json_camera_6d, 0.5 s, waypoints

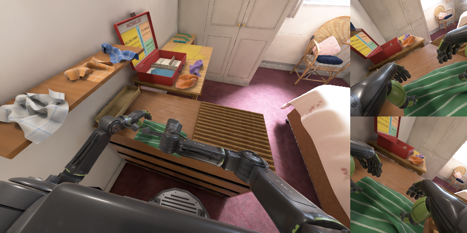R -35 76 645, -15 39 91, 29 -86 42, 51, tips 15 14 125, 21 79 125, 4 80 126, -13 80 122, -27 82 109. L -162 40 672, 29 48 83, -30 87 -40, 51, tips 15 -14 125, 21 -80 125, 4 -80 125, -13 -80 122, -28 -82 110. Base. Head 12 50. Camera 1314, 0 -64 -77
{"right": {"position": [-0.035, 0.076, 0.645], "rotation": [-0.943, -0.332, -0.016, 0.295, -0.857, 0.422], "gripper": 0.051, "thumb": [0.015, 0.014, 0.125], "index": [0.021, 0.079, 0.125], "middle": [0.004, 0.080, 0.126], "ring": [-0.013, 0.080, 0.122], "little": [-0.027, 0.082, 0.109]}, "left": {"position": [-0.162, 0.040, 0.672], "rotation": [0.908, 0.134, -0.397, -0.302, 0.866, -0.398], "gripper": 0.051, "thumb": [0.015, -0.014, 0.125], "index": [0.021, -0.080, 0.125], "middle": [0.004, -0.080, 0.125], "ring": [-0.013, -0.080, 0.122], "little": [-0.028, -0.082, 0.110]}, "base": [0.000, 0.000, 0.000], "head": [0.208, 0.872]}

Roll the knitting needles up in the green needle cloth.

{"right": {"position": [-0.049, 0.067, 0.682], "rotation": [-0.931, -0.356, -0.085, 0.295, -0.867, 0.401], "gripper": 0.048, "thumb": [0.015, 0.015, 0.125], "index": [0.021, 0.078, 0.125], "middle": [0.004, 0.080, 0.126], "ring": [-0.013, 0.079, 0.122], "little": [-0.027, 0.082, 0.109]}, "left": {"position": [-0.153, 0.032, 0.704], "rotation": [0.874, 0.117, -0.471, -0.295, 0.899, -0.324], "gripper": 0.049, "thumb": [0.015, -0.015, 0.125], "index": [0.021, -0.078, 0.125], "middle": [0.004, -0.078, 0.125], "ring": [-0.013, -0.079, 0.122], "little": [-0.028, -0.081, 0.110]}, "base": [0.000, 0.000, 0.000], "head": [0.206, 0.872]}
